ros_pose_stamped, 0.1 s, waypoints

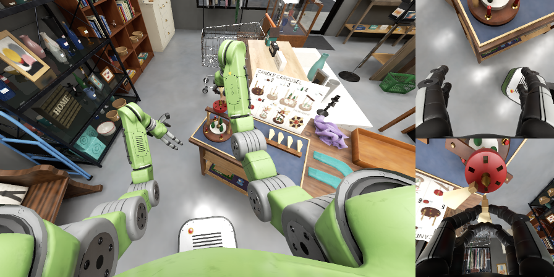R 713 -138 297, 49 -1 -87, 7 100 2, 7, tips 18 -10 146, 18 12 146, -18 5 146, -18 -6 146. L 561 143 127, 19 -42 -89, -88 -47 3, 126, tips 18 74 147, 18 -74 147, -18 -74 147, -18 74 147. Base. Camera 107 -6 737, 57 -6 -82, -10 -100 0
right_pose: {position: {x: 0.7128, y: -0.1378, z: 0.2967}, orientation: {x: 0.036, y: 0.967, z: 0.003, w: 0.251}}
right_gripper: {position: 0.0067}
right_thumb: {thumb_x: 0.0182, thumb_y: -0.0103, thumb_z: 0.1463}
right_index: {index_x: 0.0184, index_y: 0.0125, index_z: 0.1462}
right_middle: {middle_x: -0.0184, middle_y: 0.0053, middle_z: 0.1456}
right_ring: {ring_x: -0.0184, ring_y: -0.0057, ring_z: 0.1456}
left_pose: {position: {x: 0.5606, y: 0.1434, z: 0.1274}, orientation: {x: 0.836, y: -0.495, z: 0.194, w: 0.134}}
left_gripper: {position: 0.1261}
left_thumb: {thumb_x: 0.0184, thumb_y: 0.0740, thumb_z: 0.1466}
left_index: {index_x: 0.0184, index_y: -0.0741, index_z: 0.1465}
left_middle: {middle_x: -0.0184, middle_y: -0.0741, middle_z: 0.1465}
left_ring: {ring_x: -0.0184, ring_y: 0.0741, ring_z: 0.1465}
base: {forward: 0.0000, left: 0.0000, turn_left: 0.000}

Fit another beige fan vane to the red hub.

right_pose: {position: {x: 0.7131, y: -0.1335, z: 0.2788}, orientation: {x: 0.032, y: 0.966, z: 0.006, w: 0.255}}
right_gripper: {position: 0.0000}
right_thumb: {thumb_x: 0.0182, thumb_y: 0.0007, thumb_z: 0.1416}
right_index: {index_x: 0.0184, index_y: -0.0036, index_z: 0.1395}
right_middle: {middle_x: -0.0184, middle_y: -0.0082, middle_z: 0.1386}
right_ring: {ring_x: -0.0184, ring_y: 0.0082, ring_z: 0.1389}
left_pose: {position: {x: 0.5606, y: 0.1430, z: 0.1275}, orientation: {x: 0.836, y: -0.495, z: 0.195, w: 0.134}}
base: {forward: -0.0004, left: -0.0007, turn_left: 0.000}
